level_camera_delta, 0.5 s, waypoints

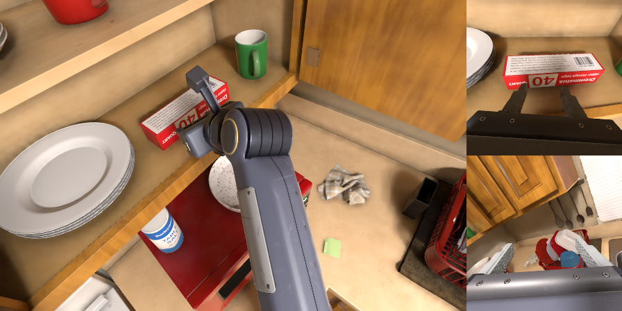R 655 440 -194, 14 7 99, 90 41 -16, 110. L -112 337 363, -52 51 68, 80 0 61, 59. Camera 1823, -8 77 63, 99 11 0

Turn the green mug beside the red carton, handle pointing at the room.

R500500500 L585482570532534517492
